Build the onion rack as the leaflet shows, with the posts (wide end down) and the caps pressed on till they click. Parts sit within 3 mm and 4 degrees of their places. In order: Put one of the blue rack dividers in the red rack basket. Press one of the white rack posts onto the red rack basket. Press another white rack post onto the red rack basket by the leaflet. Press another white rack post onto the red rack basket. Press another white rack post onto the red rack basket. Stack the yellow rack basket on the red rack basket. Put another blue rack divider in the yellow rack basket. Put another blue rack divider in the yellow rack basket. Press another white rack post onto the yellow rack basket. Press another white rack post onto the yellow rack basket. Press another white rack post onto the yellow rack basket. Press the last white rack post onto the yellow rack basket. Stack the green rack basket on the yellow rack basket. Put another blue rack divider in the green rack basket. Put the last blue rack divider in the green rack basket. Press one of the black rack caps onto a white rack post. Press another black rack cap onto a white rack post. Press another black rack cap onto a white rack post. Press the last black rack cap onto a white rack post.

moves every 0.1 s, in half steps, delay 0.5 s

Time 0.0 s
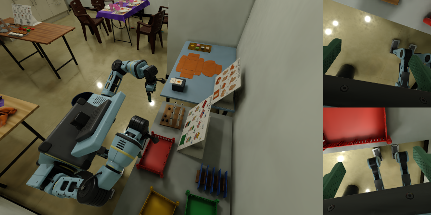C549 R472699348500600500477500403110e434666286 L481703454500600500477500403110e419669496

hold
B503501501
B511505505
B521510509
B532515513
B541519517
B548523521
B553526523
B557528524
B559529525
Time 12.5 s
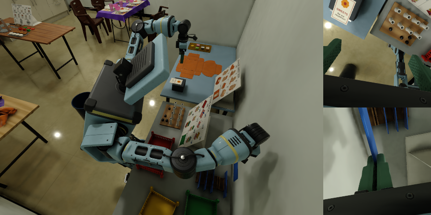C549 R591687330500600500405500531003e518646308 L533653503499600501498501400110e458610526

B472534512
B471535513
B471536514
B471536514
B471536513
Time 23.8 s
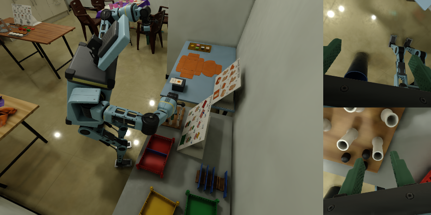C549 R517744436500600500528500404042e482674370 L469653570500600500512500401110e393611581

hold
R500502500
hold
R500500500500500500460
R500500500500500500460
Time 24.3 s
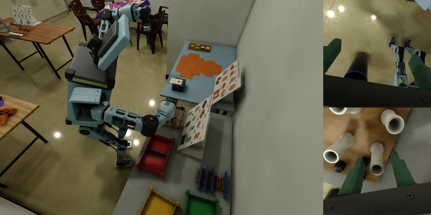C549 R517755436501600500528500404042e481679371 L469653570500600500512500401110e393611581

R500500500500500500467
hold
hold
hold
hold
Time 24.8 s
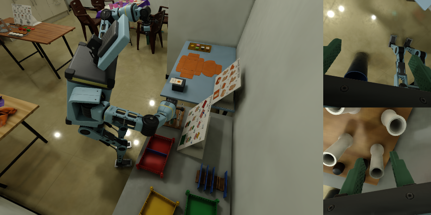C549 R517756436501600501528500404026e481679371 L469653570500600500512500401110e393610581

hold
R499470496500504500500
R498440486500506500500
R492430456500510500500
R486440429500514502500
R483456409500516502500
R481470400500516502500
R479482398500516500500
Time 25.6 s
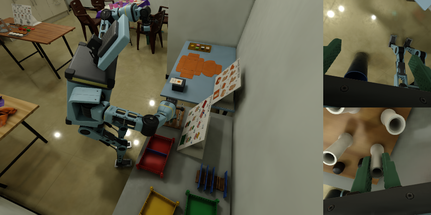C549 R517752435501600501526500403018e481676369 L469653571500600500512500401110e393610581

R481488398500516500500
R481492396500516500500
R479492396498516502500e444484429
R479492396498516502500e441482435
R479492398500516500500e435486438
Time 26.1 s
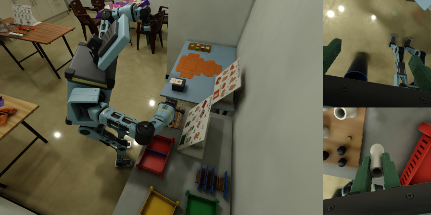C549 R513739413501600501513501401018e473669346 L469653570500600500512500401110e393610581

R479492398500516500500
R479494396500516500500
R481494396500516500500
R479492396498516500500
R479492396498516502500
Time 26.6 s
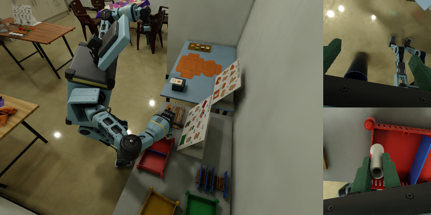C549 R508736385501600500498500400018e457665326 L469653570500600500512500401110e393610581

R479492396500514502500
R480494394500516500500
R481498400498516500500
R484506419498512500500
R489516442500508500500
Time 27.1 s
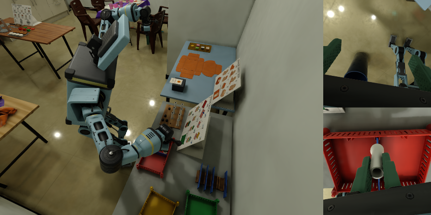C549 R503734357501600500483500401018e438663314 L469653570500600500512500401110e393610581

R495518469500506500500
R498516490
R500510498
R500504500
hold
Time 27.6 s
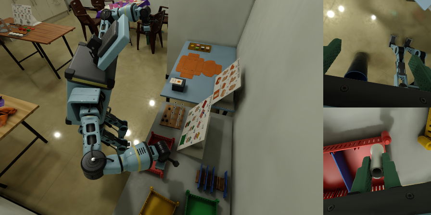C549 R498735331501600500470500405018e426662309 L469653570500600500512500401110e393610581

R500500500
hold
R502502502
R502504502
R500508500
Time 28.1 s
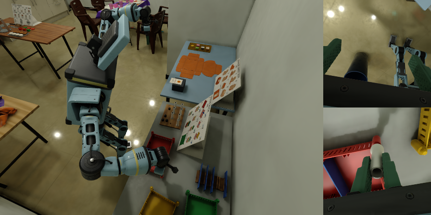C549 R498737329501600500468500405018e426662309 L469653570500600500512500401110e393610581

R500510500
R500512500
R500512500
R500512500
R500510500
R500510500
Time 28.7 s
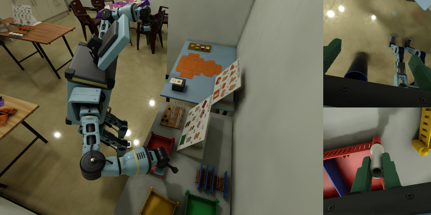C549 R498739329501600500468500405018e427663309 L469653570500600500512500401110e393610581

R500512500
R500512500
R500516500
R500520500
R502502498
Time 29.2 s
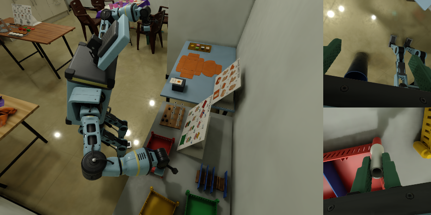C549 R498742329501600500468500405018e427663309 L469653570500600500512500401110e393610581

R500500498
hold
hold
hold
hold
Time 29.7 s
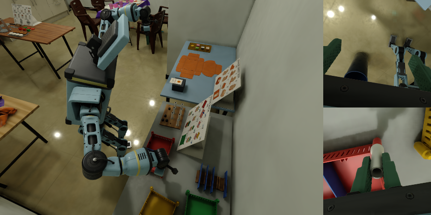C549 R498743329501600500468500405018e428664309 L468653571500600500512500401110e393610581

R500500500500500500516
hold
hold
R500500502
hold
R500480500
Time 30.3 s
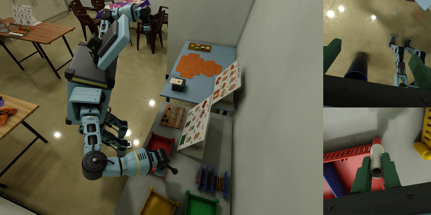C549 R498743329501600500468500405018e428663309 L469653570500600500512500401110e393610581

R500448500500498500505
R507434519500494500500
R517438551502490500504
R528458581502486500500
R534482598500484502500
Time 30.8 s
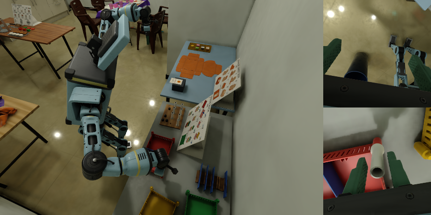C549 R498742329501600500468500405034e427663309 L469653570500600500512500401110e393610581

R535498602500484502500
R535506604500484500500e570506533
R535506604500482500500
R537504607500482500500
R535506606500484500500
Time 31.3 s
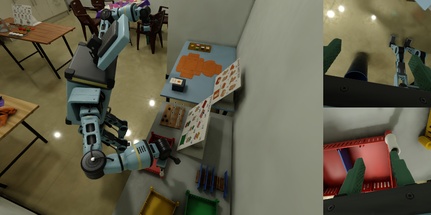C549 R502728341501600501477501403042e434663312 L469653570500600500512500401110e393610581

R535506604500484500500
R535506604502484500500
R535506604502484500500e565504566
R535506604500484500500
R537504605500482498500
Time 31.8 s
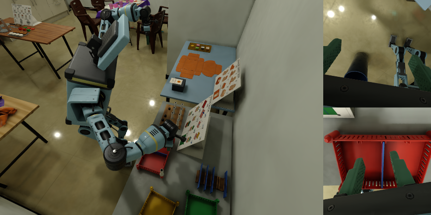C549 R511729370500600500493500400042e454665324 L469653570500600500512500401110e393610581

R535508604500482500500
R535510604500484500500
R533518602500484500500
R531528600500482498500
R527538579500486498500
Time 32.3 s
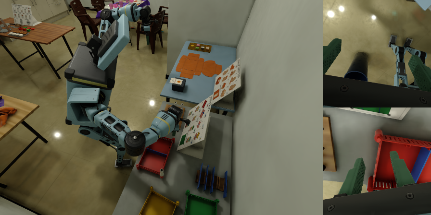C549 R520731399500600500508500400042e471668344 L469653570500600500512500401110e393610581

R518544553500488498500
R510540528
R505528509
R502516500
hold
